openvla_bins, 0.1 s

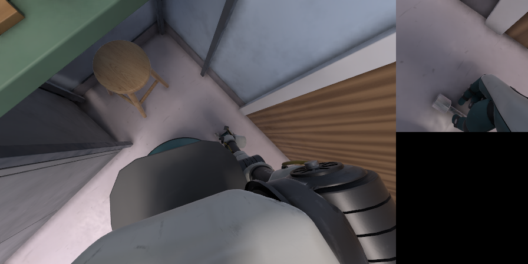R 170 38 1010, -56 29 78, 53 -60 60, 9, tips 15 29 124, 16 64 125, 6 43 75, -10 40 67, -21 39 60. Base. Camera 1003, 15 -5 -99

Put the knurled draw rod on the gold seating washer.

127 128 129 128 128 128 25 128 128 128 128 128 128 128 128 128 128 128 128 128 128 128 128 128 128
